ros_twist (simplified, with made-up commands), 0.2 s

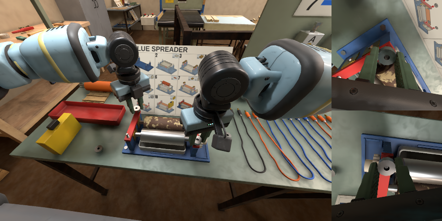R 402 -68 111, 1 -1 -100, -34 94 -1, 26. L 515 150 111, 0 1 -100, 70 -71 -1, 26. Base. Head 6 46. Camera 206 8 428, 69 7 -72, 10 -100 0

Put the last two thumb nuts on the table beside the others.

right_twist: {linear: {x: 0.000, y: -0.002, z: 0.001}, angular: {x: -0.05, y: 0.03, z: 2.10}}
right_gripper: {position: 0.000}
left_twist: {linear: {x: 0.002, y: -0.002, z: 0.003}, angular: {x: 0.00, y: -0.02, z: 2.09}}
left_gripper: {position: 0.000}
cmd_vel: {linear: {x: 0.000, y: 0.000}, angular: {z: 0.00}}
head: {pan: 0.00, tilt: 0.00}
